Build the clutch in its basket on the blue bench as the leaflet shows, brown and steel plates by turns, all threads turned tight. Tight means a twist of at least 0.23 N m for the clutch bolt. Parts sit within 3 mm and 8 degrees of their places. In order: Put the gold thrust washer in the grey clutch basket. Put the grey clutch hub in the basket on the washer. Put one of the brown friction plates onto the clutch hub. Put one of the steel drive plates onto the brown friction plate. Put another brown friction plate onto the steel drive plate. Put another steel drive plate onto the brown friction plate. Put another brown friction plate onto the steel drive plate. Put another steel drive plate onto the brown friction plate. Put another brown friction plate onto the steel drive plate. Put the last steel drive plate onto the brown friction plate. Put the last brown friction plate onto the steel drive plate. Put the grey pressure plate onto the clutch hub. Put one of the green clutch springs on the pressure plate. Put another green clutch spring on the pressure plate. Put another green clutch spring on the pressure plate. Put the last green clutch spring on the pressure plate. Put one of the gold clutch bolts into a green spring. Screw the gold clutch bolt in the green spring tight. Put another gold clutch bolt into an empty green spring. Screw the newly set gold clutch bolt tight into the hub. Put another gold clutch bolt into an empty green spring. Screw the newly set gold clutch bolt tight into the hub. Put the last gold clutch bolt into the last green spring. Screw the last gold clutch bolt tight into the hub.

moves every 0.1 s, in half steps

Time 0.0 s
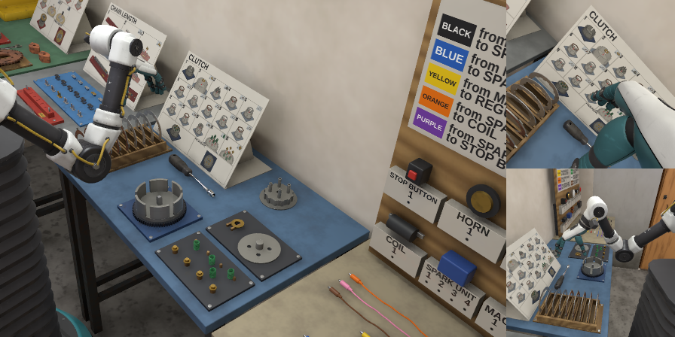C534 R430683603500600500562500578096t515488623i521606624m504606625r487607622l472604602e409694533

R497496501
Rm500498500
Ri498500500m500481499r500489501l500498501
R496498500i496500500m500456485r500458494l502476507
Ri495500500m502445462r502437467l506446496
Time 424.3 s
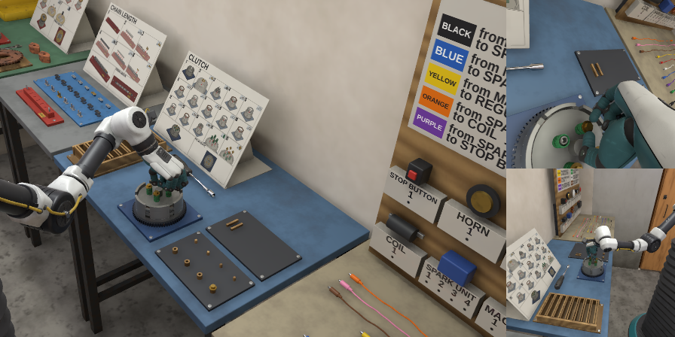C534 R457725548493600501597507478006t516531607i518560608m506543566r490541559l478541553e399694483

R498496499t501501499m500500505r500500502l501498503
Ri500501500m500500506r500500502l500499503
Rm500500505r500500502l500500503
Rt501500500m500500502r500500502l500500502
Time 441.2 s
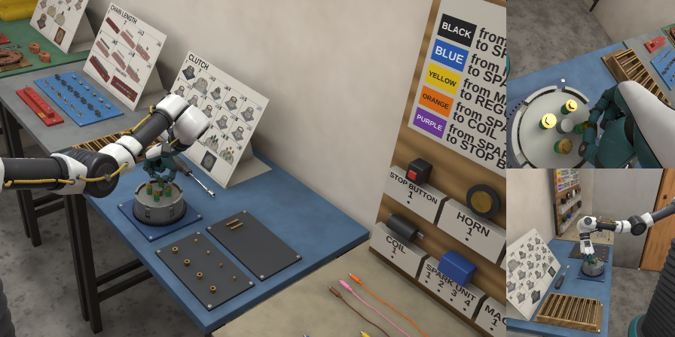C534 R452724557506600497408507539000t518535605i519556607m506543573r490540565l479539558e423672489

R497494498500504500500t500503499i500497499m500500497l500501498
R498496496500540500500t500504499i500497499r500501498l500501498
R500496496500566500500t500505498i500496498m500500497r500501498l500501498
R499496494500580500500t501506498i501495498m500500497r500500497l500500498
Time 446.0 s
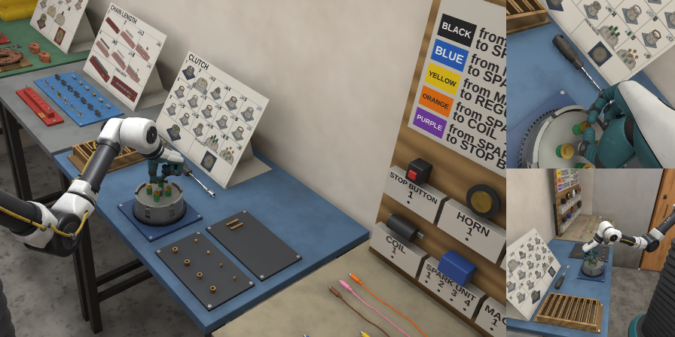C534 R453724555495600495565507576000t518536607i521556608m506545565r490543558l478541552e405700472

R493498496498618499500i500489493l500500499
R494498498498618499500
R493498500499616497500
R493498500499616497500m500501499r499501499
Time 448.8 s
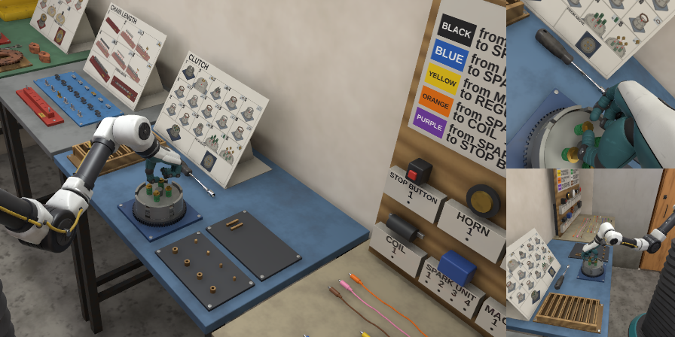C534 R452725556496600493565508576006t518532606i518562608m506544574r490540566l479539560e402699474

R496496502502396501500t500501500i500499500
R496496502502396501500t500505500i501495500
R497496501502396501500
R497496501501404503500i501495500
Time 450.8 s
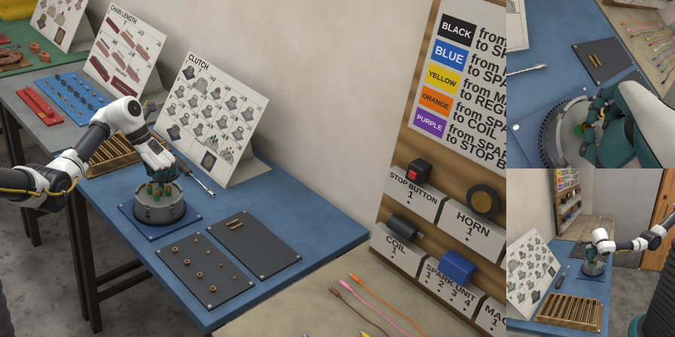C534 R452724555494600503591507458000t517535606i522555608m506545565r490542558l478541553e396686492

R497498501500464500500t500499500i499500500m500500501r500500501l500500501
R497498501499416502500t500497500i498502500l500500501
R498498499500390500500t500495502i499504500
R500496500500382500500t500498500
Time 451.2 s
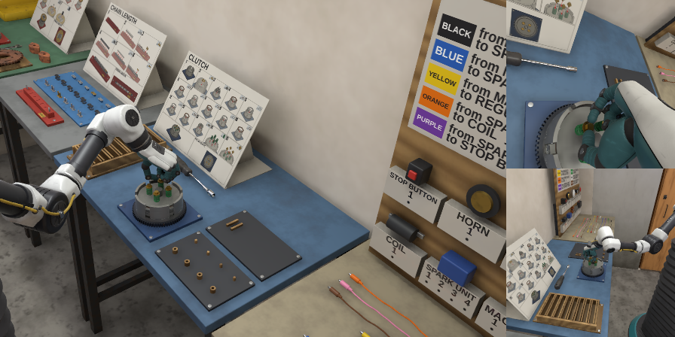C534 R452725555493600498598507519005t517531607i520558608m506544566r490542559l478541554e396694483

R499496502500380500500
R501496503500380500500i499503500m500499503r500500502l500500501
R498496503500380500500m500499505r500500503
R498496503502378501500i498502500m500500506r500500503l501498503
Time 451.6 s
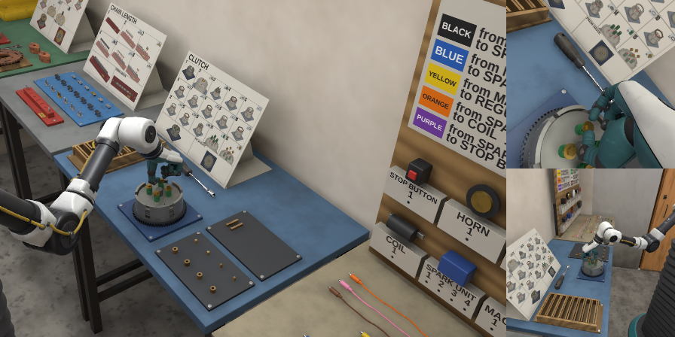C534 R452725556497600492547508588006t517532606i519562608m506543570r490542561l478541555e405700472

R496496502502378501500m500500505r500500503l501498503
R497494501502382501500
R496494502501386503500r500500502l500499502
R494494501501390503500t500505500i500495500m500500501r500499503l500500502
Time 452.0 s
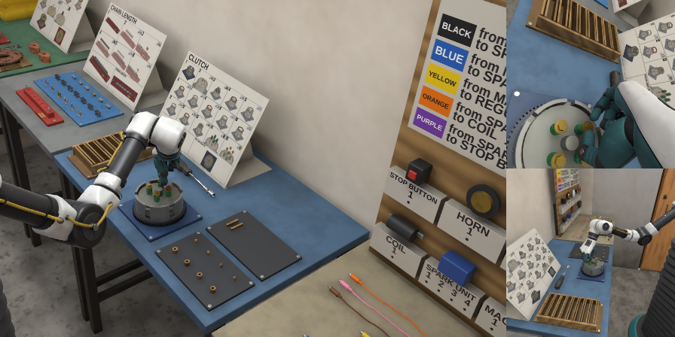C534 R452725556504600493466508594006t517532606i518562608m507543573r490541564l479539558e419693472

R494496501501394503500l500500502
R496494500501400503500i500495500
R495494497499416502500t500498500i500499499
R495496497499430502500t500502498i501494496m500500499r500500499l500500499
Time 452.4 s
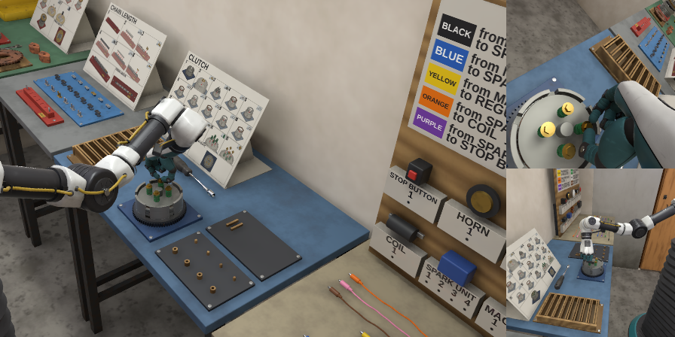C534 R452725557506600496415507552002t517534606i518559608m507543574r490540566l478539559e423678485

R495496497499448502500t501505497i502492495m500500497r500500497l501500497
R497494498500482500500t501504498i501495498
R498496496500520500500m500500497r500500497l501501497
R499496494500552500500t500504498m500500497r500500497
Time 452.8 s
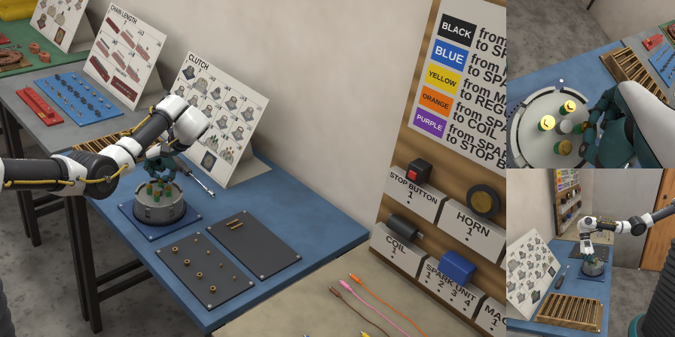C534 R452725557506600496413507548000t518534606i519556607m507543570r490540563l479540556e423673489

R500496496498570499500t500506497i500496498m500500497l500500498
R499498497498582499500t501507497i501495498m500500497r500500497l500500498
R499498497501594498500i501494498m500500497
R498498496501606498500t502507497i501493497m500501498r499501498l500501499
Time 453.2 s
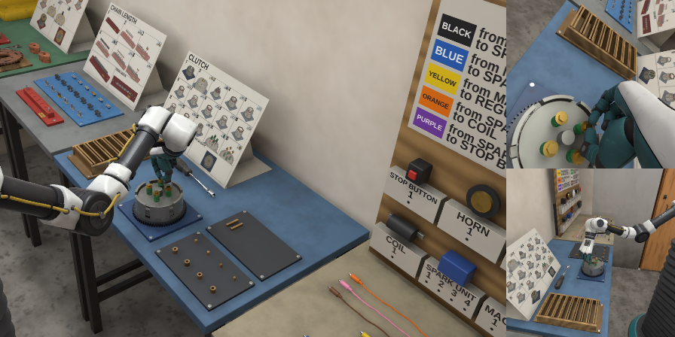C534 R452724557503600493458508590000t517535606i519556607m507543566r491540560l479540554e422688476

R498498496500614500500t502508496m500501498l500501499
R498498496500616500500t502509495i501492496r500501498
R498498496501616498500t503510495i502491496r500501498l500501499
R496498495501616498500
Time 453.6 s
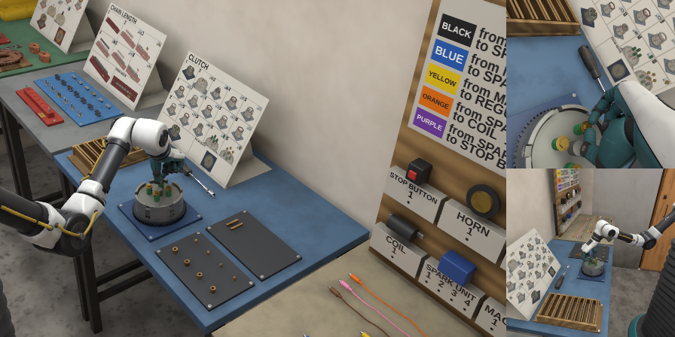C534 R453724556497600493538508592000t517535606i519555608m507544565r490542558l478541552e411698470

R496500495501618498500t503512494i502490495m500501499r500501499l500501499
R493500496498618499500
R493500496498618499500
R492500497498616499500
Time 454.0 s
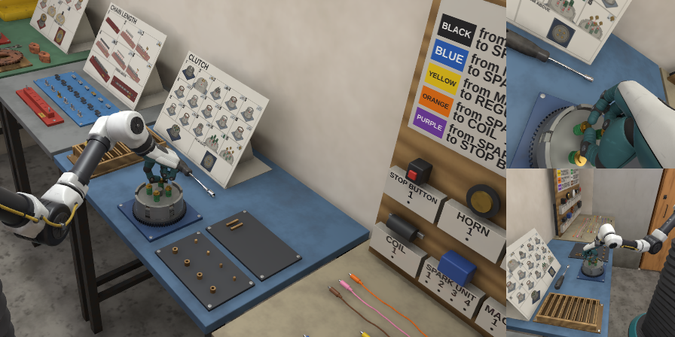C534 R452724555493600498594508532000t517535607i519555608m507545564r490542557l478542552e398698478

R492500497498618499500m500500499r499501499l500500499
R494500498498612499500
R494500498498592499500
R494498498498566499500t502508496i501493496
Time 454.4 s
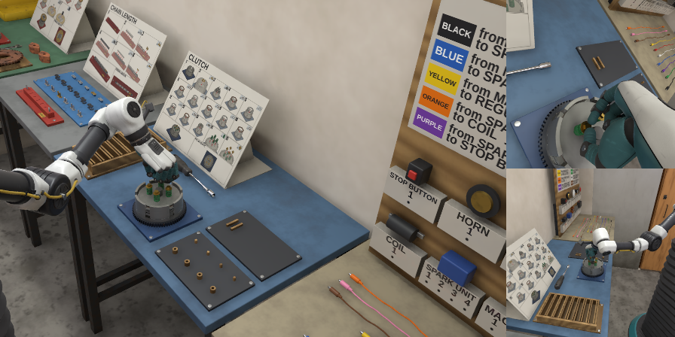C534 R452724555493600503592507461000t517535607i519555608m507545563r489543556l478542551e396687490

R496498500498534499500t500502499i500498499
R496498500498512499500t500499500i500501500
Rt500496500i500504500
Rt501495501i500505500
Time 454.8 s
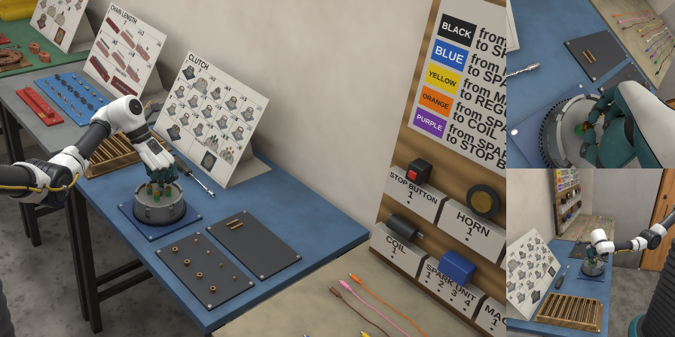C534 R451725555494600503588506453004t516533606i519558608m507545563r489543556l478542551e397684493

Rt500497500
Ri499503500m500499505r500500502l501498503
Rt500501500m500500506r501497504l501498505
Rt501501500m500500506r501498507l500499504
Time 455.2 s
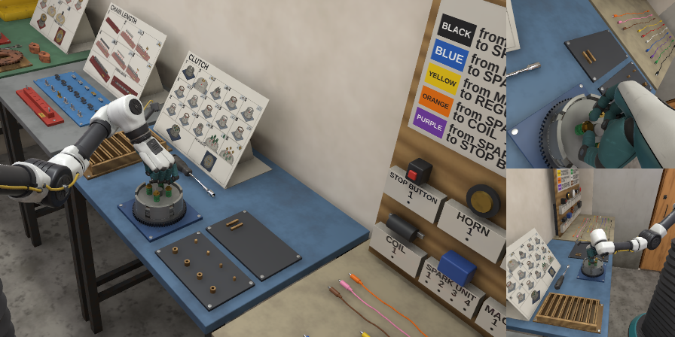C534 R451725555494600503588506453007t517532607i518562608m507545568r490541559l478540554e396684493

Rm500500505r500499504l500500502
Rm500499505r500500504l500500502
hold
Rr500500502
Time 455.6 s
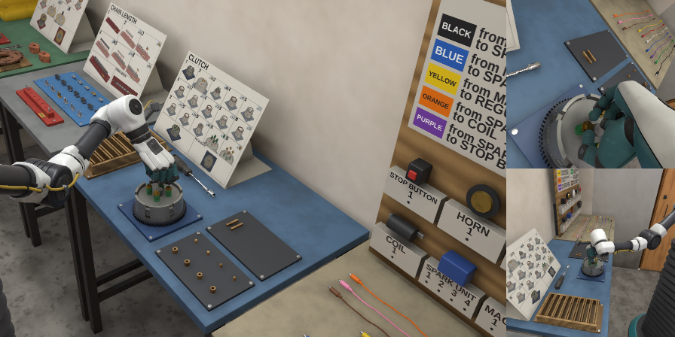C534 R451725555494600503588506453006t518532607i518562608m507544574r490541564l478540557e396684493

R498496499500492500500r500500502l500500502
R500496500502462501500
R501498498502428501500r500499501
R501498498500404500500l501500501
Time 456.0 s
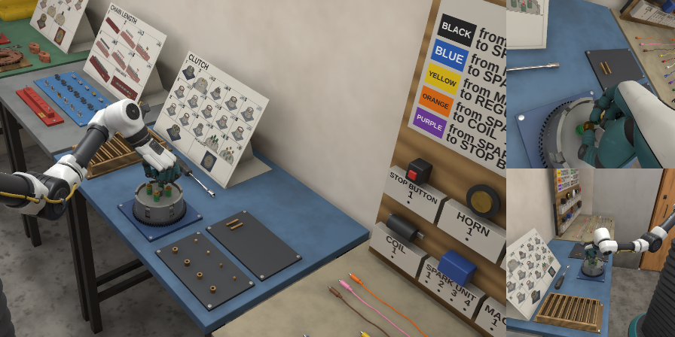C534 R452725555492600501599508486006t518532607i518562608m507544574r490540566l478540559e396690489

R501496498500392500500l501499501
R500496500500386500500
R499498502501384498500
R498498503503384499500
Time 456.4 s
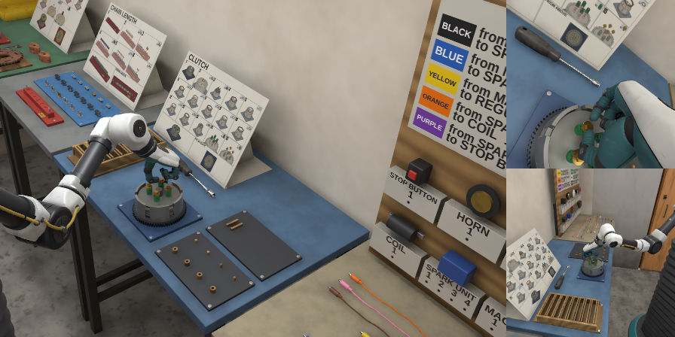C534 R452725556495600495577507564006t518532607i518562608m507544574r490540566l479539559e399699476

R498496503502384501500
R498494503502384501500
R496496502502384501500
R496496502502386501500
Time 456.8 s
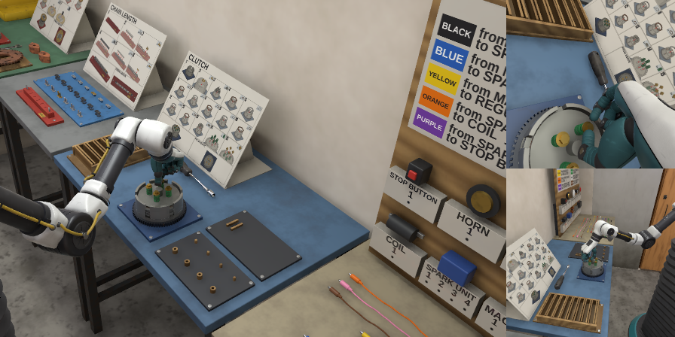C534 R452725556500600493504507600006t518532607i518562608m507544574r490540566l479539559e413698470

R494496501501390503500t500505500i500495500
R494496501499394502500
R496494500499396502500t500502500i501495500
R496494500501402503500t500500499i501498499
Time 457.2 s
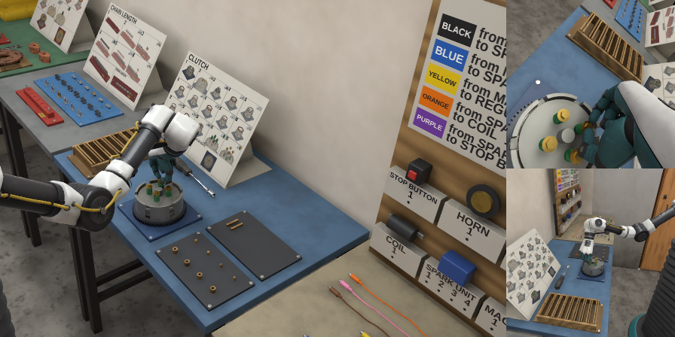C534 R452725557505600495433508574002t518534607i518559609m507544574r490540566l479539559e422686478

R494496498501414503500t500504497i501494496m500500498r500501498l500500499
Rt501508495i502491494m500500497r500500497l501500497
R496494495500498500500i502491494m500500497r500500497
R498496496500542500500t501508496i501493497m500500497r500500497l501501497
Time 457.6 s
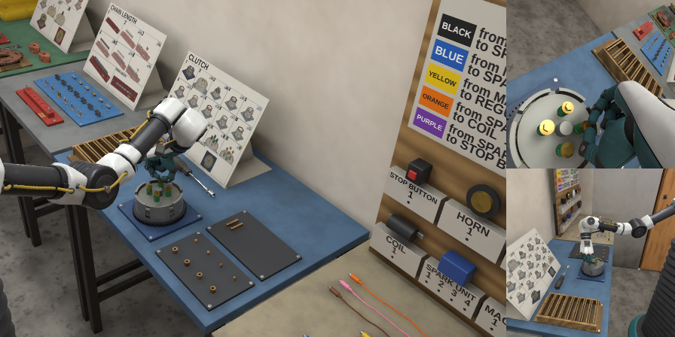C534 R452725557505600496418507557000t518535606i520556607m507544571r490540563l479539557e424677485

R499496494500574500500t501509496i501492496m500500497r500500497
R499496494500592500500t501510495i501491496m500500497r500500497l500500498
R498498496500604500500t501511495m500500497r500500497l500500498
R498498496500610500500i502490494m500500497l500500498
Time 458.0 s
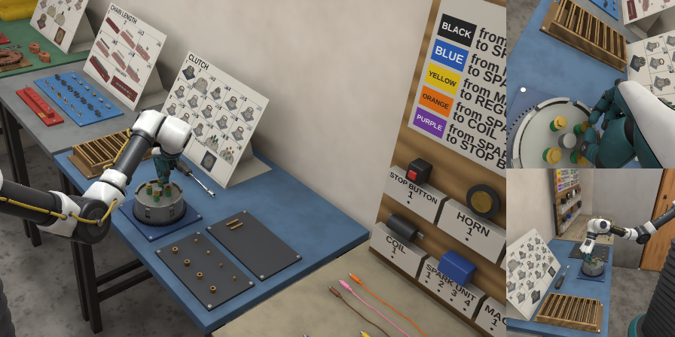C534 R452725556502600493472507596000t517536606i519556607m507544567r490540560l479540554e421691473

R498498496500612500500m500500497r500501497l500501498
R496500495500612500500
R495500497500612500500t502511494m500501498l500501498
R495498497500612500500r499501499
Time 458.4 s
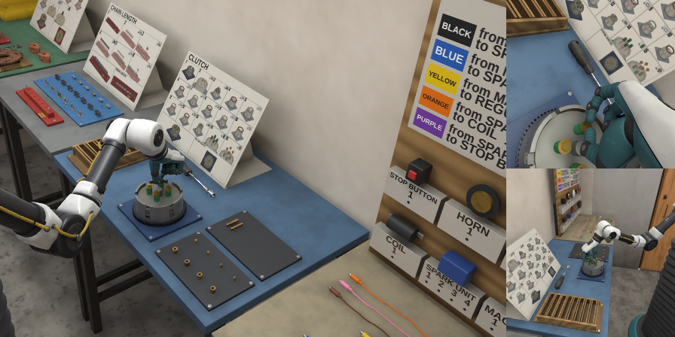C534 R452725556495600494550507586000t517536606i523555607m507544564r490541557l479541552e409699470

R495498497498614499500
R495498497498614499500
R494498498498612499500t503511493m500500499r500501499l500501500
R494498498498614499500
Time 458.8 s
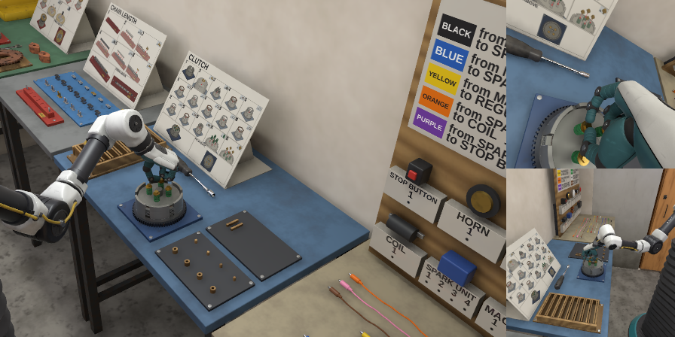C534 R452725555492600499597508523000t517536606i523555607m507545563r490542556l478542551e398697479

R494498498498614499500
R494498498499602497500
R496498500499582497500
R496498500498538499500t502506497i497493497
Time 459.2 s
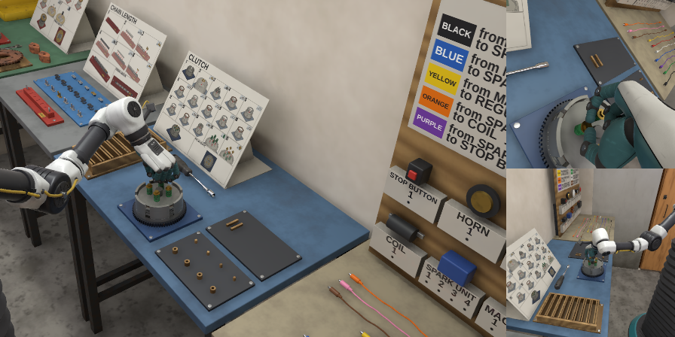C534 R451725555493600503591507459000t517536606i523555607m507545562r490542556l478542551e396687491

R497498501500476500500t500501500i499499500
R500498500500424500500t500498500i501502500
R500498500500394500500t500495502i502504500
R500498500500382500500t500496501
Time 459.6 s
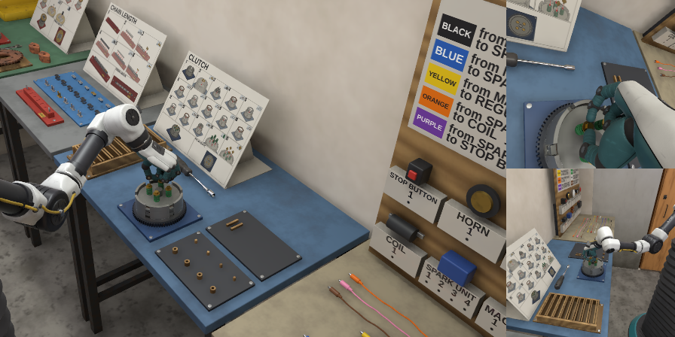C534 R452725555492600498599508514004t517533607i523558607m507545562r490542556l478542551e396694484

R501496503501380498500t500497500i501502500
R501494503503378499500t500500499i498502500m500499505r500500503l501498502
R498494503503378499500i497502500m500499506r500499504l500499503
R498494503503376499500t501500500i497502501m499500507r500500505l501498505
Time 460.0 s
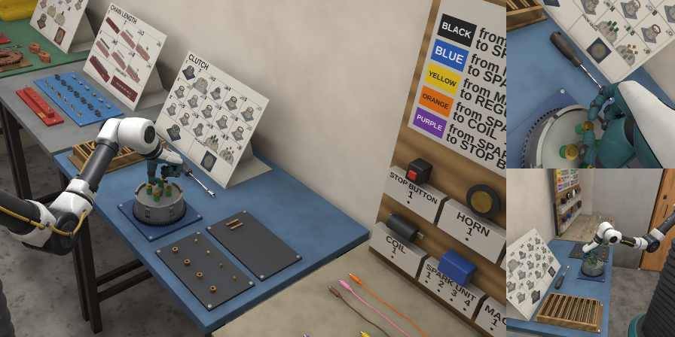C534 R452725556496600493552508585006t517532607i521561607m507544568r490542559l478541554e404700472

R498494503503378499500t501500500i497501501m499500506r500500504l500499503
R496494502502380501500m500500505r500500504
R494494501502384501500i498500500r500500502l500500502
R496494502502388501500t500505500i500494500m500500502r500499504l501499504
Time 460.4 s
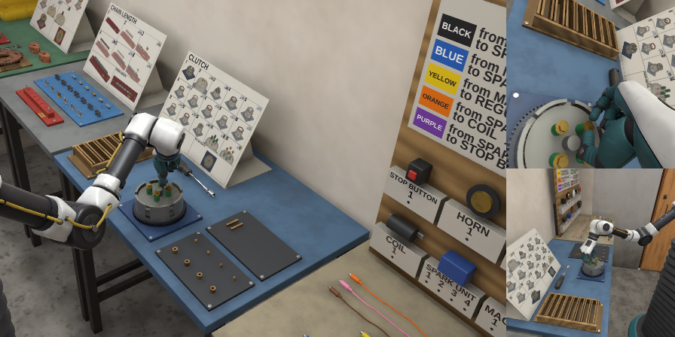C534 R452725556503600492470508595006t518532607i518562608m506544573r490542564l478539557e418694471

R496494502502396501500
R494492501501398503500i501494500r500499502
R494494498501412503500t500501498i500496497r500499500
R497496498502428501500t500506496i501492495m500500497r500500497l500501498
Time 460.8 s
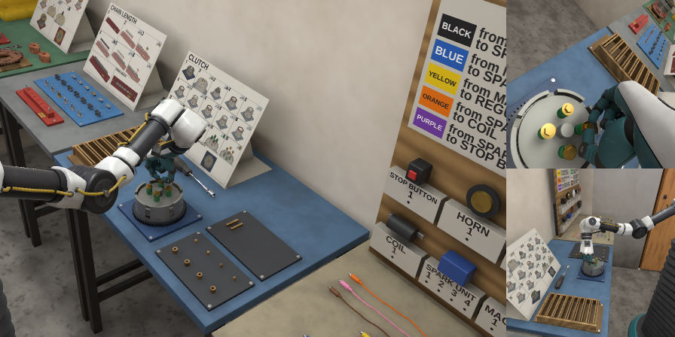C534 R452725557506600496416507554003t518534607i518559609m506544574r490540566l479539560e423679484

R497496498502442501500t501510494i502489492l501500497
R497494498500476500500m500500497r500500497l501500497
R498494496500512500500t501511495i503488493m500500497r500500497l501500497
R499494497501546498500m500500497r500500497
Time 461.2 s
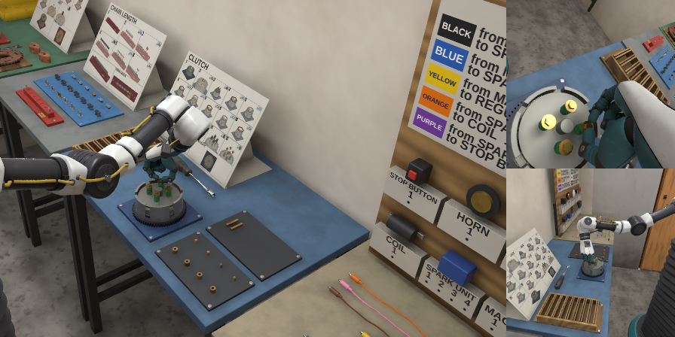C534 R452725557506600497412506547002t518535606i520559609m506544570r490540562l479539556e424672489

R500496496500566500500m500500497r500500497l500500498
R499496494500578500500i500488492m500500497r500500497l500500498
R500496496498590499500
R499496497498600499500i499488492m500500497r500501497l500501498
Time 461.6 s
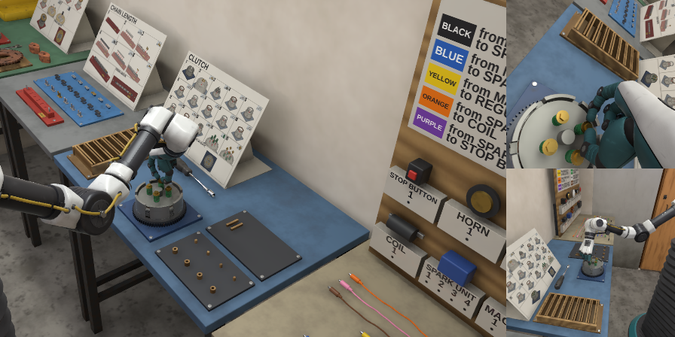C534 R452725556503600493453507588001t516535606i522558609m506544566r490540559l479539553e422687476

R498498496500608500500
R498498496500614500500
R498496496500616500500t503510494m500501498r499501499l500501499
R496496495501618498500
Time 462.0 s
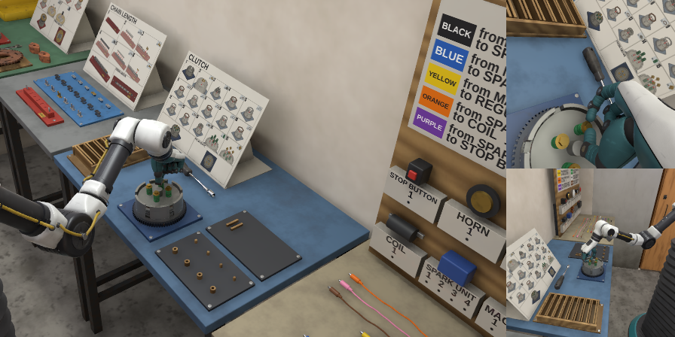C534 R453725556497600493532508594001t516535606i523558609m506544563r490541557l479541552e412698470

R495496497501618498500
R495496497498618499500t504510495i498487492r500501499l500501499
R493496496498618499500
R493496496498618499500
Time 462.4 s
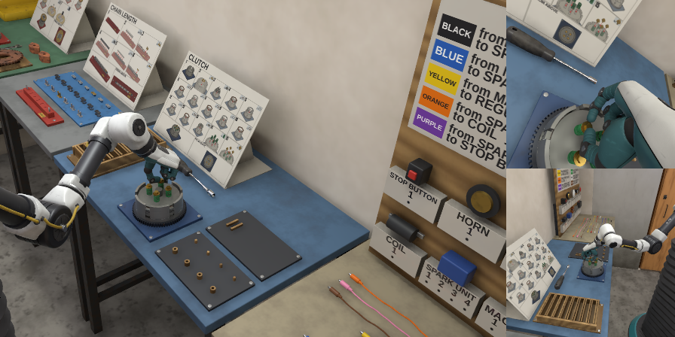C534 R452725555492600497592508538002t517535606i521559609m506545563r490542556l478542551e399698477

R492496497498618499500
R494496498498616499500
R494496498499598497500
R494496498499574497500t503509495i500488492r500501500
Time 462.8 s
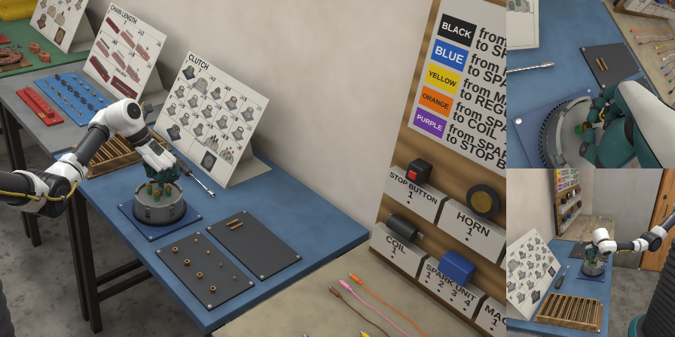C534 R452725555493600503593508465002t517535607i521559609m506545563r490542556l478542551e396688490

R496496500498544499500t502504498i500495497
R496496500500518500500t500499500i501501500r500499500
Rt500497501i501503500r500499500
Rt500496501i501503500
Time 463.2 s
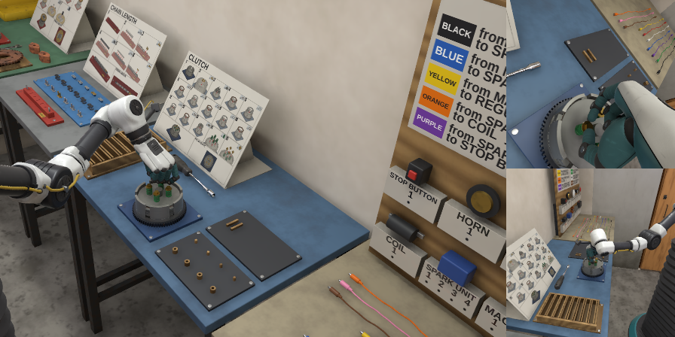C534 R451725555493600504588508452005t518533607i520560609m506545563r490542556l478542551e397684493

Rt500498500i500504500m500500501r500500501l500500501
Ri499502499m500499505r500499504l500499503
Ri498500499m500500506r500499503l501497504
Rm500500506r500499506l500499504
